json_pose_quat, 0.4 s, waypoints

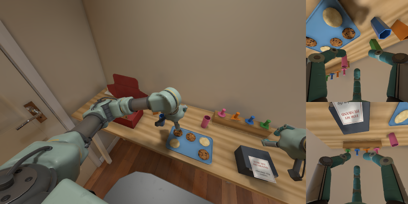R 504 -301 222, 64 -6 -77, 46 83 32, 36, tips 0 -26 146, 22 13 147, -23 13 147. L 534 80 146, 48 -13 -87, 11 99 -8, 61, tips 0 39 140, 33 -19 140, -33 -19 140. Base. Head 23 41. Camera 104 32 626, 69 29 -66, 39 -92 0
{"right": {"position": [0.504, -0.301, 0.222], "rotation": [0.333, 0.283, 0.896, 0.074], "gripper": 0.036, "thumb": [0.000, -0.026, 0.146], "index": [0.022, 0.013, 0.147], "middle": [-0.023, 0.013, 0.147]}, "left": {"position": [0.534, 0.080, 0.146], "rotation": [0.253, 0.044, 0.965, -0.054], "gripper": 0.061, "thumb": [0.000, 0.039, 0.140], "index": [0.033, -0.019, 0.140], "middle": [-0.033, -0.019, 0.140]}, "base": [0.000, 0.000, 0.000], "head": [0.402, 0.719]}

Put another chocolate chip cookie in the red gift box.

{"right": {"position": [0.504, -0.301, 0.221]}, "left": {"position": [0.545, -0.008, 0.118], "rotation": [0.077, 0.184, 0.980, -0.019], "thumb": [0.000, 0.038, 0.140], "index": [0.034, -0.019, 0.140], "middle": [-0.033, -0.018, 0.140]}}
